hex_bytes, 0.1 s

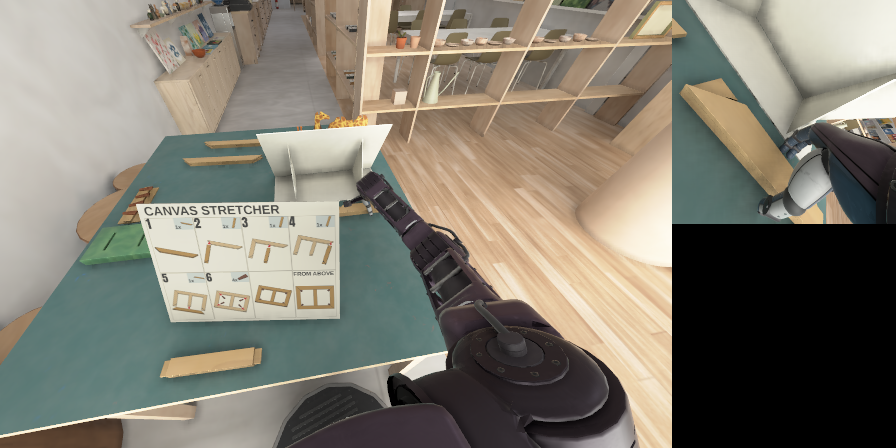R 116 563 591, 27 96 4, -15 0 99, 58, tips 13 4 105, 20 75 106, 5 74 105, -8 34 56, -18 32 50. Base. Head -24 48. Camera 1382, 0 75 67, 100 0 0

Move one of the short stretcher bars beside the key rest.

800800800800800800477800800800800800800800800800800800800800800800800800800800800
